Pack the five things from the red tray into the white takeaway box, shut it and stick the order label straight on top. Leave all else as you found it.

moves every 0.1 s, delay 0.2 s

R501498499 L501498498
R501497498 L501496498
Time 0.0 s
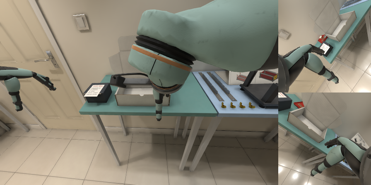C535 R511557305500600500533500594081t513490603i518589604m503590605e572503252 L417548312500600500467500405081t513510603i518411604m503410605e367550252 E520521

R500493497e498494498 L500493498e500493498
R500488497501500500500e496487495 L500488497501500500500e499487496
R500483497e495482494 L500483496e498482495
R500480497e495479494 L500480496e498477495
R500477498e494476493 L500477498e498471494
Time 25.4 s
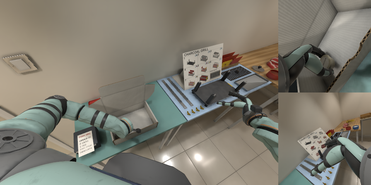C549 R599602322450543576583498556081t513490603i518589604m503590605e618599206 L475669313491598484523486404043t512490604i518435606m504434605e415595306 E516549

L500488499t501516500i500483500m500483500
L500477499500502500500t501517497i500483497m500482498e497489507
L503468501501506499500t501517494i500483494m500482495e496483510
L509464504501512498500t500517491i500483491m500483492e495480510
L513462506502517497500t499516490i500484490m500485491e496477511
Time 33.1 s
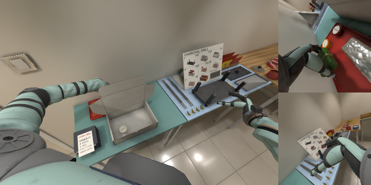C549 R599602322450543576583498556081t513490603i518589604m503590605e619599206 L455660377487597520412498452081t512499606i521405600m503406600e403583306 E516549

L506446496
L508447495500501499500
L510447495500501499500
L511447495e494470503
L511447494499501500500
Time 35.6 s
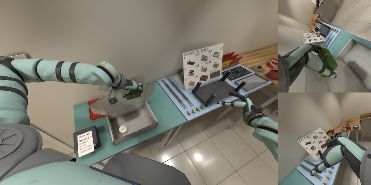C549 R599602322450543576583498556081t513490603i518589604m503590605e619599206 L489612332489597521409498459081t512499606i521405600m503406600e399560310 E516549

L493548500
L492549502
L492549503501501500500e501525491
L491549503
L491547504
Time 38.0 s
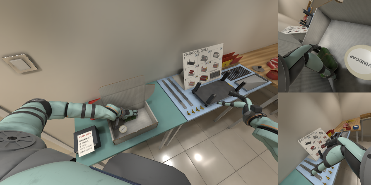C549 R599602323450543576583498556081t513490603i518589604m503590605e619599206 L481670335489597521408498461081t512504605i521401597m503402598e402591300 E516549

L500469498501502500500t499514491i498496497
L501458496502505500500t498505496m501499500
L501454494502507500500i500501501m500502502
L501470495501505500500i500503502m500504503
L500490498i500504503m500503502
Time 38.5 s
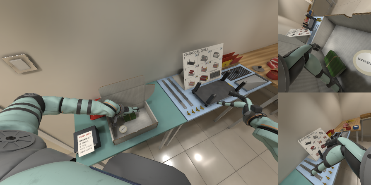C549 R599602322450543576583498556081t513490603i518589604m503590605e619599206 L482658334490597523406499465081t513528593i518390590m504390592e399584302 E516549

Li500504503
Li500502502
hold
hold
hold
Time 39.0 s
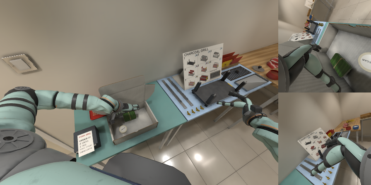C549 R599602322450543576583498556081t513490603i518589604m503590605e619599206 L482651333491597525405499469081t513527593i518394593m504394594e397579303 E516549

hold
L499498499
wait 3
L501476496500504500500t500495503i500505504m500505504
L502454493501507500500t500490507i500511508m500510508e493463509
L502446493501508500500t500489507i500512508m500511508e494458508
L502445494501508500500t500491505i500513508m500512507e493459504
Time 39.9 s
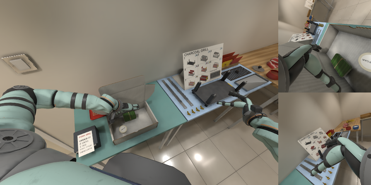C549 R599602322450543576583498556081t513490603i518589604m503590605e619599206 L482643332492596525404499472081t513526594i518396595m504396596e395571305 E516549

L502445495501508499500i500513506m500513505e494459501
L502446497500507499500t500496502i500513504m500512503
L501446499499507500500t500496502i500511502m500511501
L500446502499506500500t500495503i500505500m500505500
L499446507499505499500t500492503i500503500m500505500
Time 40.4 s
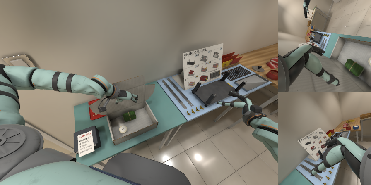C549 R599603322450543576583498556081t513490603i518589604m503590605e618599206 L483617330496596528401500485081t513514601i518414605m504413605e393553306 E516549

L498448513499505499500t500489502
L495455523499505499500i500499500m499500500
L492464532498505499500t500497501i500504500m500503500
L490481540498504499500t500501500i500501500m500501500
L490500545498503499500t499500500i500499500m501500500
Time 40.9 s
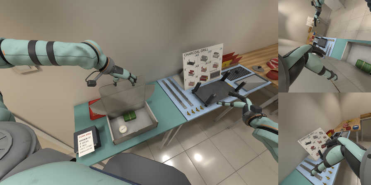C549 R599603323450543576583498556081t513490603i518589604m503590605e618599206 L482588339500596526400501497069t513502605i518420606m503420605e392536303 E516549

L492519542498503499500t500494500i499500500m500501500
L495534534498503499500t500490501i500504501m500502500
L499543524498502499500t501489501i500506501m500503500
L501548516498501499500t500501499i500499499m500499500
L503551509497501499500t500503499i500498499m500501500
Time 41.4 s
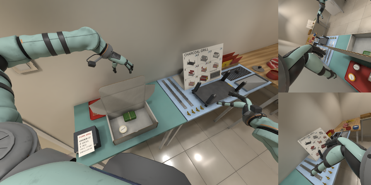C549 R599603322450543576583498556081t513490603i518589604m503590605e618599205 L478596361504598521400503503061t513497606i517424606m504423605e398547310 E516549

L505552505497501499500t500506499i500496499m500499500e514530509
L506552503497500498500m500499500e514529507
L506552501497499498500i500499500e515533505
L507552499496499499500
L506552497496499498500
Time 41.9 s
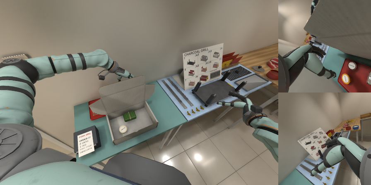C549 R599602322450543576583498556081t513490603i518589604m503590605e619599206 L481621366507599515400506505064t513499605i518422605m504423605e404560314 E516549

L506552496496499498500
L506550497496498498500
L504546497496498498500
L502539497497498499500
L501522498
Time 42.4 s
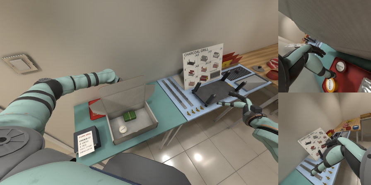C549 R599603322450543576583498556081t513490603i518589604m503590605e618599205 L484651365510599506401510502065t513499605i518422605m504422605e414581314 E516549

L500506499
Le500498502
hold
L500498499500500499500
hold
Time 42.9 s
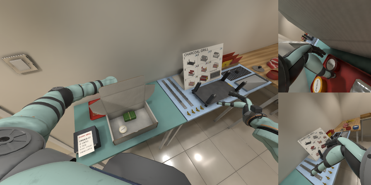C549 R599602322450543576583498556081t513490603i518589604m503590605e618599205 L485662365511599504401511500065t513499605i518422605m504422605e420588313 E516549

hold
L499508498t500499500i500502500m500503500
L499516497t500497500i500505500m500505500
L499514498
L499510499t500497500i500505500m500505500
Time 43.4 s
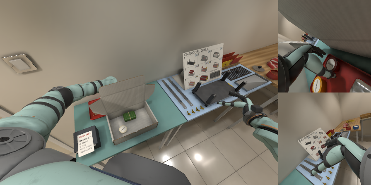C549 R599602322450543576583498556081t513490603i518589604m503590605e618599205 L485665364512599504401512500063t513499605i518423605m504423605e422591312 E516549

L500505499t500497500i500505500m500505500
Lt500497500i500505500m500505500
Lt500497500i500505500m500505500
Lt500497500i500505500m500505500
Lt500497500i500505500m500505500
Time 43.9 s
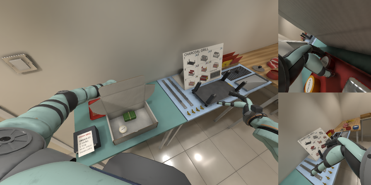C549 R599602322450543576583498556081t513490603i518589604m503590605e618599205 L485669364512599504401512500052t513495605i518430605m504430605e424593311 E516549

Lt500496500i500505500m500505500
Li500505500m500505500
Lt500496500i500505500m500505500
Lt500501500i500505500m500505500
Lt500497500i500502500m500501500
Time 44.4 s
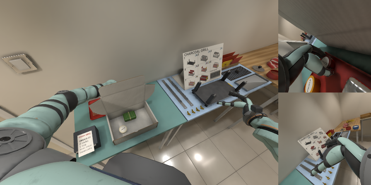C549 R599602322450543576583498556081t513490603i518589604m503590605e618599205 L485669364512599504401512500041t513491605i517437605m504437605e424593311 E516549

Lt500492499i500503499m500501499
L499498499t500487499i500505499m500501499
L499493499m500502499
L500486499t500487499i500508499m500506499
L500477499
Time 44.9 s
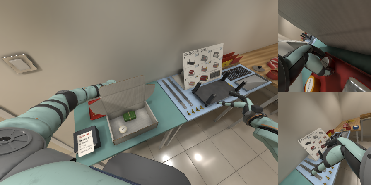C549 R599602322450543576583498556081t513490603i518589604m503590605e618599205 L485668364512599504401512500038t513489605i518439605m504439605e424593311 E516549

L499472499e487481506
L499481498t501488498
hold
hold
hold
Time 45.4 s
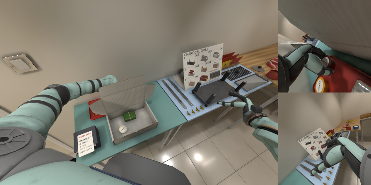C549 R599602322450543576583498556081t513490603i518589604m503590605e618599206 L485659364512599504401512500036t513489605i518440606m504440606e418586313 E516549

L500475503499498500500
L500453506499496500500
L501446507499495500500
L501446507499495500500
L502447506499495500500e492465507
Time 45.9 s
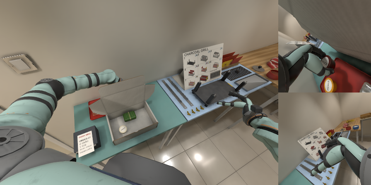C549 R599602322450543576583498556081t513490603i518589604m503590605e618599205 L485646366512599503401512495036t513489604i518440606m504440606e414580314 E516549

L503447505499495500500
L504447503499495500500
L505446501499494500500
L507447497499494500500
L508447493499494500500e498466500
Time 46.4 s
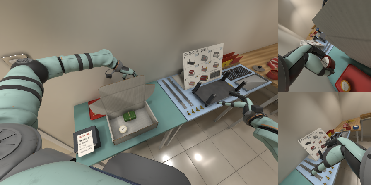C549 R599602322450543576583498556081t513490603i518589604m503590605e619599205 L487613369511599503402511483036t513489604i518440606m504440606e408557317 E516549

L510449488499494500500e498465497
L513452482499493500500
L516457474500493500500
L517463467500493500500
L517475459499493500500
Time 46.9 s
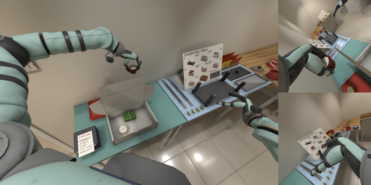C549 R599603322450543576583498556081t513490603i518589604m503590605e618599205 L494587361510599504405511471036t513489604i518440606m504440606e406539315 E516549

L516489454499492500500
L512507454499492500500
L507523457499492500500
L501535464500491500500
L496542472500491500500
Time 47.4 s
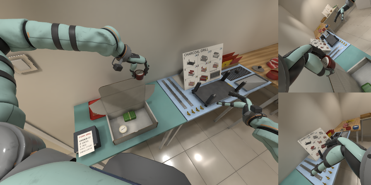C549 R599603322450543576583498556081t513490603i518589604m503590605e618599206 L502586338509600505410510457036t513489604i518440606m504440606e406531313 E516549

L493546478500491500500
L491547482500491500500
L490547484500490500500
L490548486501490500500
L490548488501490500500e501542499
